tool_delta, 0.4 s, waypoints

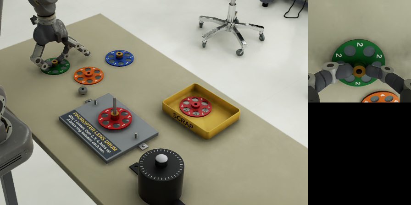R -321 1030 1507, 4 100 4, 76 -6 65, 20, tips 0 -24 158, 30 118 162, 0 20 160, -30 117 163. Camera 1043, 2 62 78, 100 -3 0

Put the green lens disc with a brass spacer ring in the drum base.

R498501483500500500485t500511495i500487509m500482491r500488508
